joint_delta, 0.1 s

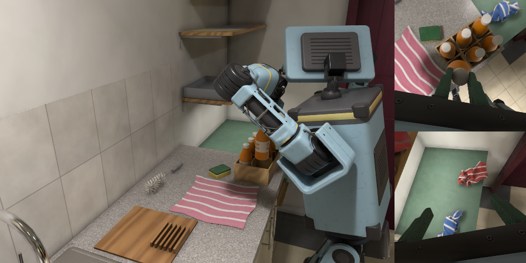R joints 19 121 11 109 87 -85 77, 408 -551 1283, 35 -50 -79, -82 -58 0, 110. L joints 146 17 -96 122 -71 67 -114, 313 -25 1197, 28 -20 -94, -61 -80 -1, 29. Torso joints 491. Base. Camera -213 1161 1659, 56 -75 -36, -81 -59 -2

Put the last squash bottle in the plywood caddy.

R498500500501500501501500 L491478492489486488511471 B500500500
